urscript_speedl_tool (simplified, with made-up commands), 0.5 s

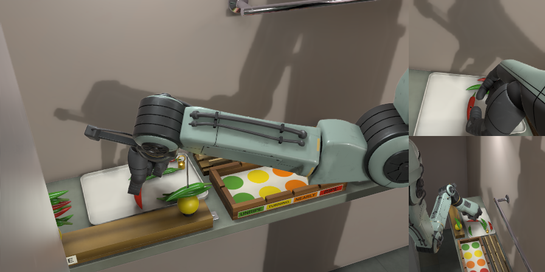R -129 554 628, -26 97 -1, 9 3 100, 6, tips 22 38 129, 24 75 131, 8 52 90, -13 48 80. Camera 1296, 1 57 82, 100 -1 0

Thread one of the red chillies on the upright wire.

speedl(in_tool([-0.007, -0.010, 0.004, -0.34, 0.08, 1.35]), a=5)
rq_move(241)
set_thumb([0.000, 0.000, 0.000])
set_index([0.000, 0.000, 0.000])
set_middle([0.000, 0.000, 0.000])
set_ring([0.000, 0.000, 0.000])
